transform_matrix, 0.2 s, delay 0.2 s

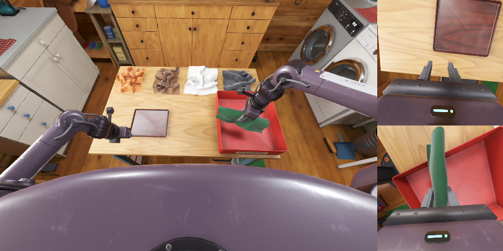R 460 -261 159, 6 17 -98, 94 -34 0, 31. L 382 319 103, 26 0 -97, 0 -100 0, 39. Base. Head 0 63. Camera 118 0 737, 45 0 -89, 0 -100 0
right matrix: 0.337 0.939 0.062 0.460 0.925 -0.343 0.165 -0.261 0.176 0.001 -0.984 0.159; gripper: 0.031
left matrix: 0.965 -0.003 0.262 0.382 -0.003 -1.000 -0.001 0.319 0.262 0.000 -0.965 0.103; gripper: 0.039
base: 0.000 0.000 0.000
head: -0.001 1.099

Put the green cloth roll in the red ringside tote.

right matrix: 0.101 0.995 0.017 0.455 0.980 -0.102 0.173 -0.319 0.173 -0.001 -0.985 0.140; gripper: 0.027
left matrix: 0.965 -0.003 0.262 0.382 -0.003 -1.000 -0.001 0.319 0.262 0.001 -0.965 0.103
head: 0.000 1.099
